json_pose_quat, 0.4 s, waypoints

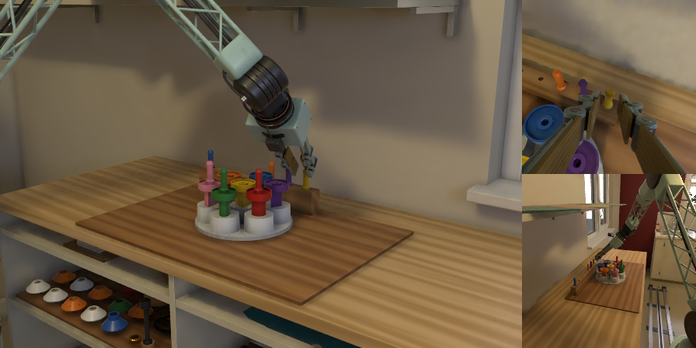R 658 -618 1018, 70 19 -69, 26 -96 0, 32. Base. Camera -573 -1493 1423, 75 61 -27, 63 -78 0
{"arm": {"position": [0.658, -0.618, 1.018], "rotation": [0.052, -0.912, -0.123, -0.388], "gripper": 0.032}, "base": [0.000, 0.000, 0.000]}

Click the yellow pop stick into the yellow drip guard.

{"arm": {"position": [0.678, -0.612, 0.984]}}
